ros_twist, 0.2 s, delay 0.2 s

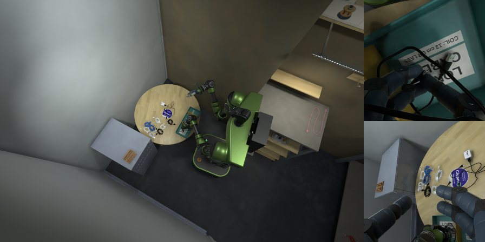R 494 -298 415, 70 46 -55, -1 -76 -66, 30, tips 0 -24 145, 12 23 146, -12 23 146. L 438 -85 43, 2 -2 -100, 60 80 0, 0, tips 0 3 145, 12 -11 148, -12 -1 146. Base. Camera 243 548 1984, 13 -34 -93, -93 -38 1

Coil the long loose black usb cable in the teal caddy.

right_twist: {linear: {x: 0.000, y: 0.000, z: 0.000}, angular: {x: 0.00, y: 0.00, z: 0.00}}
right_gripper: {position: 0.030}
right_thumb: {thumb_x: 0.000, thumb_y: 0.000, thumb_z: 0.000}
right_index: {index_x: 0.000, index_y: 0.000, index_z: 0.000}
right_middle: {middle_x: 0.000, middle_y: 0.000, middle_z: 0.000}
left_twist: {linear: {x: 0.012, y: 0.023, z: -0.006}, angular: {x: -0.02, y: 0.02, z: -0.48}}
left_gripper: {position: 0.000}
left_thumb: {thumb_x: 0.000, thumb_y: 0.000, thumb_z: 0.000}
left_index: {index_x: 0.000, index_y: 0.000, index_z: 0.000}
left_middle: {middle_x: 0.000, middle_y: 0.000, middle_z: 0.000}
cmd_vel: {linear: {x: 0.000, y: 0.000}, angular: {z: 0.00}}
